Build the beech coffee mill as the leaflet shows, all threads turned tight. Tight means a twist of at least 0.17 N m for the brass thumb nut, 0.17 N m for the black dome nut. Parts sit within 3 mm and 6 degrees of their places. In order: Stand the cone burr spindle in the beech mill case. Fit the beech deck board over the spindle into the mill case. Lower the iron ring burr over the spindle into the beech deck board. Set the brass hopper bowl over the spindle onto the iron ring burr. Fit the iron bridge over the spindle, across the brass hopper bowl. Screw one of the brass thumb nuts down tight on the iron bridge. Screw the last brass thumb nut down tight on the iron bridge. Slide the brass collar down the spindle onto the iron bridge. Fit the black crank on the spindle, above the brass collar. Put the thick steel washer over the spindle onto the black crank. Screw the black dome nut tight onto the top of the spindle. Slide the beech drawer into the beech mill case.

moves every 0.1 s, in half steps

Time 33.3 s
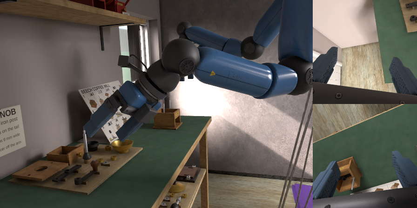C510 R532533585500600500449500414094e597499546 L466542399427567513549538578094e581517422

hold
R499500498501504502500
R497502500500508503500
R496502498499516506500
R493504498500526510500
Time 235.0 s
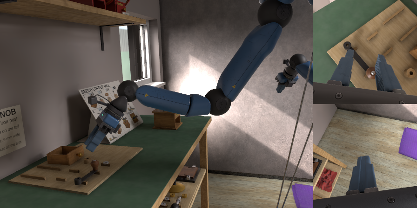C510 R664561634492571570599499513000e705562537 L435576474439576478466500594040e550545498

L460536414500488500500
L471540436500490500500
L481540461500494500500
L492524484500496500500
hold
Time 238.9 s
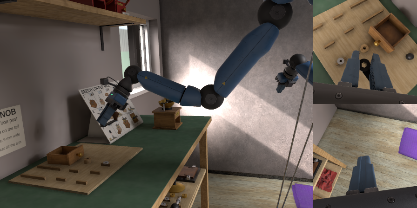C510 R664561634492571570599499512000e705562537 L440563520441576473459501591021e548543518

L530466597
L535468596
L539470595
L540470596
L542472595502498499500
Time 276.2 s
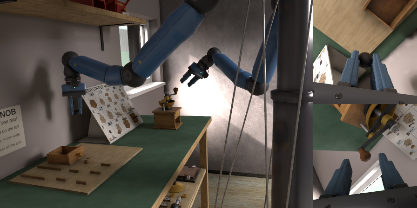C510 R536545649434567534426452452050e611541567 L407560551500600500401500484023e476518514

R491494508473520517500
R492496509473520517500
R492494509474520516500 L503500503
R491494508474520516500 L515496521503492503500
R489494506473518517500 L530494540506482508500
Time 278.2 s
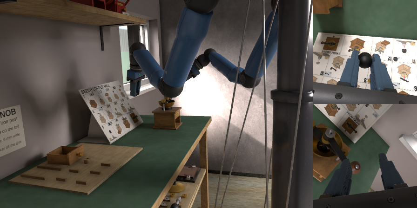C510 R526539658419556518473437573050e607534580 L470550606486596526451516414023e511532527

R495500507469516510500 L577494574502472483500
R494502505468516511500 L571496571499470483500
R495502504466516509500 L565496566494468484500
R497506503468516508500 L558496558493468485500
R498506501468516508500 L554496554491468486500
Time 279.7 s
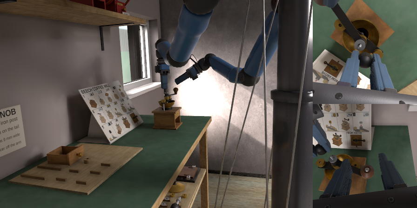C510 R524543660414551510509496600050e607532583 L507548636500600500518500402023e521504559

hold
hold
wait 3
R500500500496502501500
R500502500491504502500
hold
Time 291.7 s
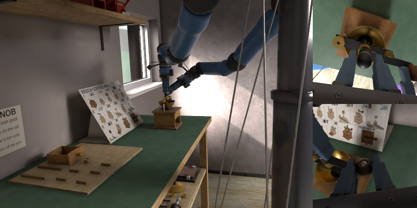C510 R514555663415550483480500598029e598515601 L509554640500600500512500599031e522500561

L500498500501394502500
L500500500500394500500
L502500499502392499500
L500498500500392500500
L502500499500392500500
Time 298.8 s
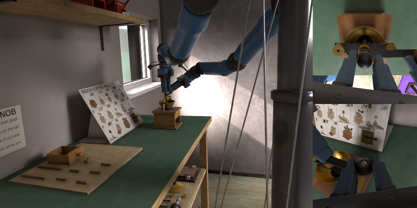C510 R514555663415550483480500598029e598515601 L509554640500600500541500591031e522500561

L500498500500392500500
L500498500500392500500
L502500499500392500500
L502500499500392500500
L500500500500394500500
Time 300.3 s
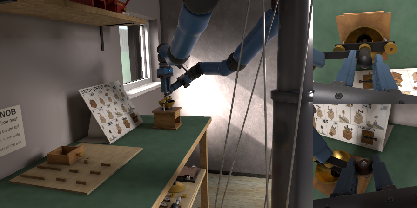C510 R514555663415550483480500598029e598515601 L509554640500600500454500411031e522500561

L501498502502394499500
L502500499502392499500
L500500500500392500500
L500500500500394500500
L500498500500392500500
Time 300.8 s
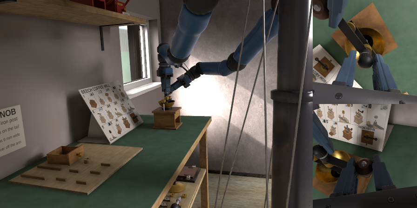C510 R514555663415550483480500598029e598515601 L509554640500600500552500414031e522500561

L500500497500392500500
L500498500502392499500
L500500500502392499500
L500500500500416500500
L502500499500462500500
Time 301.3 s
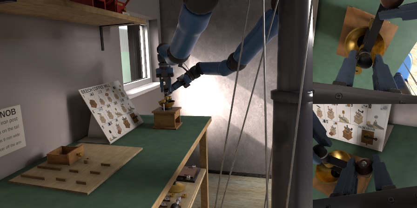C510 R514555663415550483480500598029e598515601 L509554640500600500599500486031e522500561

L502498499500490500500
hold
L500498500500502500469
hold
L500500500
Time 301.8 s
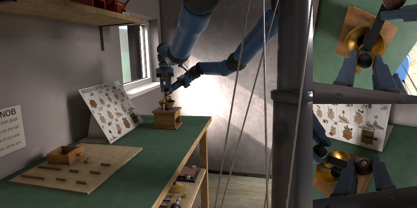C510 R514555663415550483480500598029e598515601 L509553640500600500599500487024e522500561

hold
hold
hold
L500500500500524500500
L500500500500568500500
L500500500500598500500
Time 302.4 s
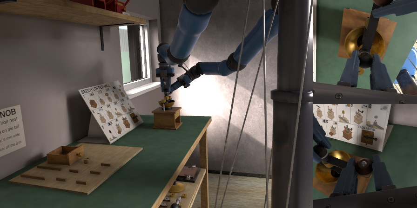C510 R514555663415550483480499598029e598515601 L509553640500600500593500463023e522500561

L500500500500606500500
L500500500500606500500
L500500500501608502500
L500500500501608502500
L500500500500608500500
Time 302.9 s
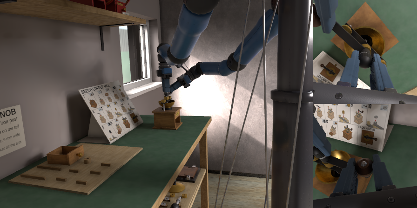C510 R514555663415550483480499598029e598515601 L509554639500600500518500402023e522500561

L500500500500608500500
L500500500500608500500
L500500500501608502500
L500500500501608502500
L500500500500608500500
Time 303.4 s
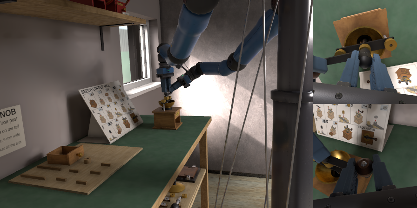C510 R514555663415550483480499598029e598515601 L509554639500600500425500434023e522500561

L500500500500608500500
L500500500500608500500
L501500502500608500500
L501500502500608500500
L501500502500608500500
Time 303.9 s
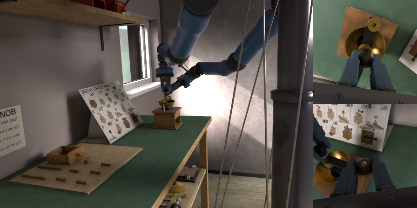C510 R514555663415550483480499598029e598515601 L509554639500600500405500531023e522500561

L500500500500608500500
L500500500500608500500
L501500502501608502500
L501500502501608502500
L501500502500608500500
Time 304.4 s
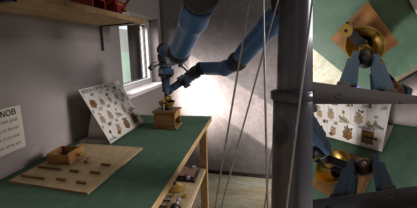C510 R514555663415550483480499598029e598515601 L509554639500600500477500597023e522500561

L500500500500608500500
L500500500500608500500
L500500500500606500500
L500500500500608500500
L500500500500608500500
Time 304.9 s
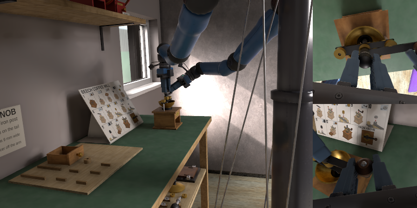C510 R514555663415550483480499598029e598515601 L509554640500600500572500570023e522500561

L500500500500584500500
L500500500500540500500
hold
hold
L500500500501500502510
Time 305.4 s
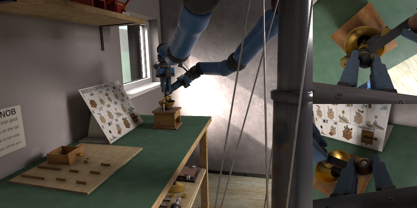C510 R514555663415550483480499598029e598515601 L509554640500600500592500538023e522500561

L500500500501500502508
hold
hold
hold
hold
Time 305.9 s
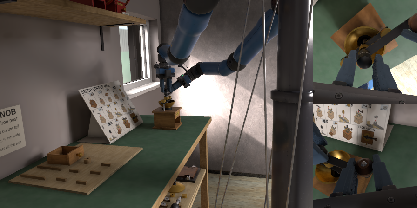C510 R514555663415550483480499598029e598515601 L509554640500600500592500538031e522500561

L502498499500492500500
L502498499502454499500
L500500500502414499500
L500500500500396500500
L500498500500392500500
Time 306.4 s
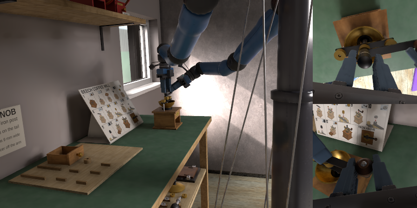C510 R514555663415550483480499598029e598515601 L509554640500600500559500581031e522500561

L500498500500392500500
L500500500500392500500
L500500500502392499500
L502500499502392499500
L500498497500392500500
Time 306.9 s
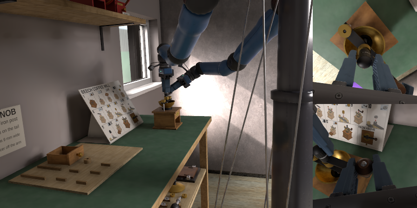C510 R514555663415550483480499598029e598515601 L509554640500600501461499592031e522501561

L500498500500392500500
L500498500500394500500
L500500500500394500500
L500500500502392499500
L500500500502392499500
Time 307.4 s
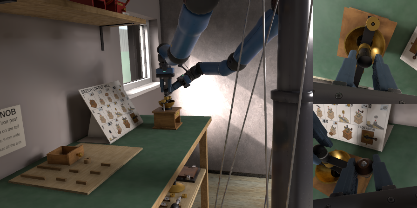C510 R514555663415550483480499598029e598515601 L509554640500600501401500515031e522500561

L500500497499392498500
L502498499500392500500
L500498500500392500500
L500500500502392499500
L500500500502392499500
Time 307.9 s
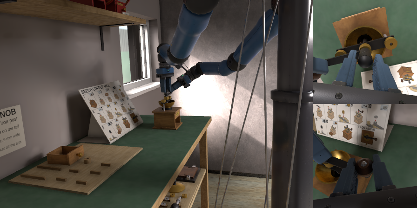C510 R514555663415550483480499598029e598515601 L509554640500600500437500423031e522500561

L502500499500394500500
L500498500500394500500
L500498500500392500500
L500500500500392500500
L502500499502392499500
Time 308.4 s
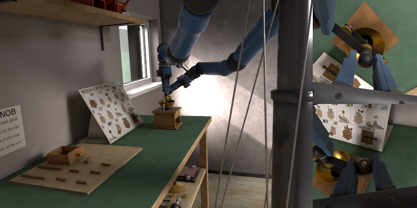C510 R514555663415550483480499598029e598515601 L509554640500600500533500406031e522500561

L502500499502392499500
L499500498500392500500
L500498500500392500500
L500498500500400500500
L502498499500438500500
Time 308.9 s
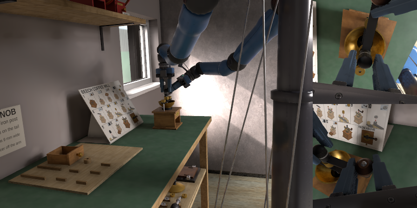C510 R514555663415550483480499598029e598515601 L509554640500600500597500478031e522500561

hold
hold
L500500500500500500469
hold
hold
hold
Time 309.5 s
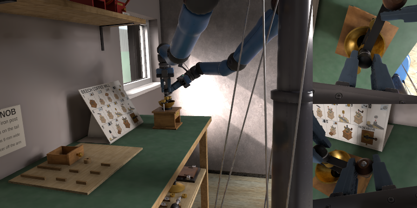C510 R514555663415550483480499598029e598515601 L509554640500600500599500487024e522500561

hold
hold
L500500500500508500500
L500500500500546500500
L500500500500586500500
L500500500500604500500
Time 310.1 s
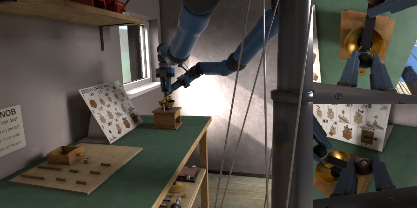C510 R514555663415550483480499598029e598515601 L509554640500600500589500455023e522500561

L500500500500608500500
L500500500500608500500
L500500500500608500500
L500500500501608502500
L500500500501608502500
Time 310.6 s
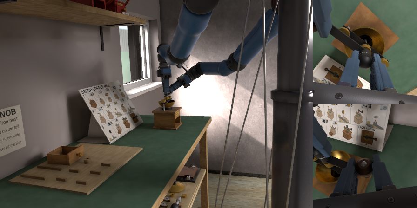C510 R514555663415550483480499598029e598515601 L509554640500600500507500400023e522500561

L500500500500608500500
L500500500500608500500
L500500500500608500500
L500500500500608500500
L500500500500608500500
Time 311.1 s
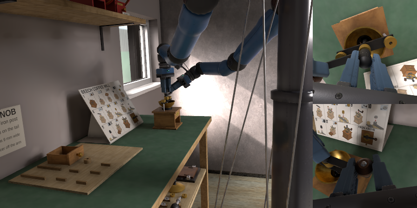C510 R514555663415550483480499598029e598515601 L509554639500600500418500443023e522500561

L500500500500608500500
L501500502501608502500
L501500502501608502500
L501500502500608500500
L501500502500608500500
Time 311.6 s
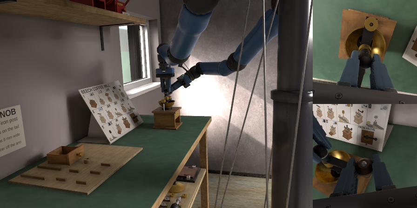C510 R514555663415550483480499598029e598515601 L509554639500600500409500540023e522500561

L501500502500608500500
L501500502500606500500
L501500502501608502500
L501500502501608502500
L501500502500608500500
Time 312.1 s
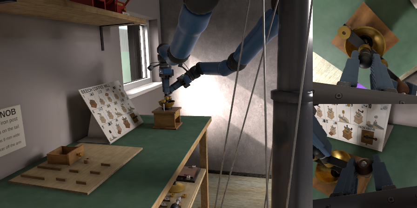C510 R514555663415550483480499598029e598515601 L509554640500600500487500599023e522500561

L500500500500608500500
L500500500500608500500
L500500500500608500500
L500500500500608500500
L500500500500600500500
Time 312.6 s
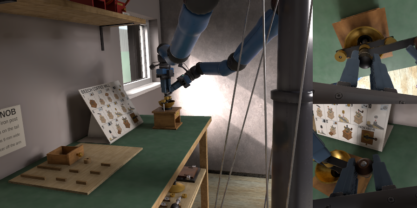C510 R514555663415550483480499598029e598515601 L509554640500600500578500562023e522500561

L502500499500562500500
hold
hold
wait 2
L500500500500500500510
L500500500500502500508
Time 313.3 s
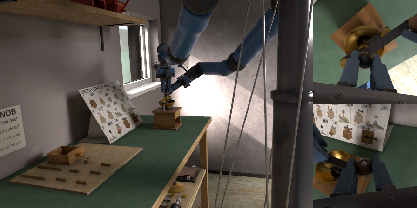C510 R514555663415550483480499598029e598515601 L509554640500600500592500539023e522500561

hold
hold
L500498500500492500500
L502498499502454499500
L502498499503414500500
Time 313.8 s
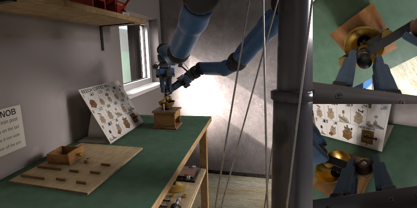C510 R514555663415550483480499598029e598515601 L509554640500600500586500551031e522500561

L499500498500398500500
L500498500500396500500
L500498500500396500500
L502500499500394500500
L500498500500394500500
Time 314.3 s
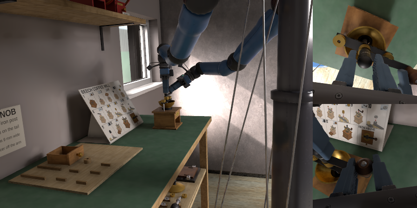C510 R514555663415550483480499598029e598515601 L509554640500600500504500600031e522500561

L500498500500394500500
L500498500500394500500
L502500499500396500500
L502500499502396499500
L500500500502394499500
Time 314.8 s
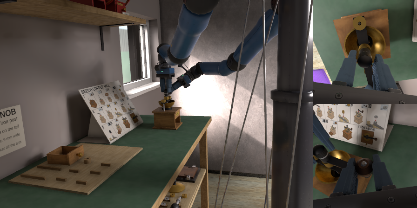C510 R514555663415550483480499598029e598515601 L509554640500600500418500557031e522500561

L499500498500394500500
L500498500500396500500
L502498499500394500500
L500498500500394500500
L500500500502396499500
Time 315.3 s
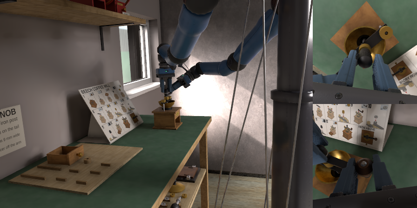C510 R514555663415550483480499598029e598515601 L509554640500600500408500461031e522500561

L500500500502396499500
L500500497500394500500
L502498499500394500500
L502500499502394499500
L500500500502394499500
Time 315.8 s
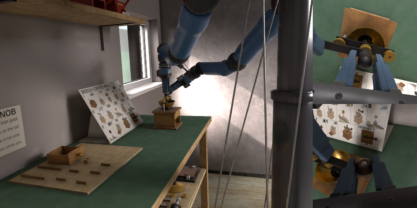C510 R514555663415550483480499598029e598515601 L509554640500600500484500401031e522501561

L500498500500396500500
L500498500500396500500
L500500500500394500500
L500500500500402500500
L500498500500440500500
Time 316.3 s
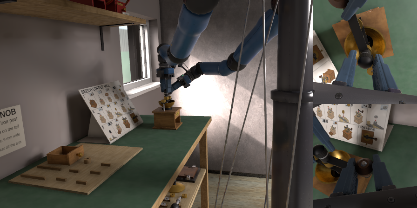C510 R514555663415550483480499598029e598515601 L509554640500600500573500432031e522500561

L502500499500478500500
hold
L502498499500500500469
L500498500
hold
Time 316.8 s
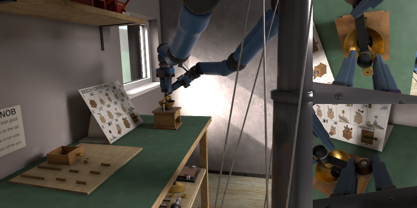C510 R514555663415550483480499598029e598515601 L509554640500600500580500440031e522500561

hold
hold
hold
L499500498502508499500
L499500498500544500500
L500500500500582500500
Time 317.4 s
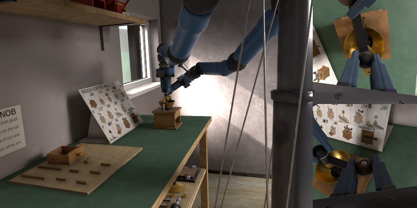C510 R514555663415550483480499598029e598515601 L509554640500600500570500429023e522500561

L500500500500598500500
L500500500500600500500
L500500500500602500500
L500500500500602500500
L500500500500602500500
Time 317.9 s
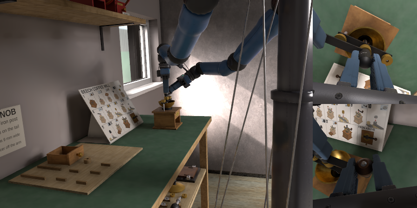C510 R514555663415550483480499598029e598515601 L509554639500600500482500402023e522500561

L498500501500600500500
L498500501500600500500
L498500501500602500500
L498500501501602502500
L500500503501602502500
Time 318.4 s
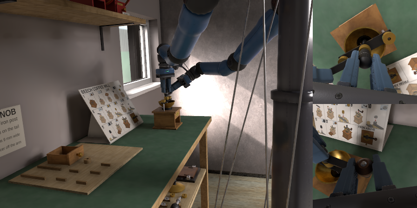C510 R514555663415550484480499598029e598515601 L509554639500600500409500459023e522501561

L500500503500602500500
L501500502500600500500
L501500502501600502500
L501500502501602502500
L501500502501602502500
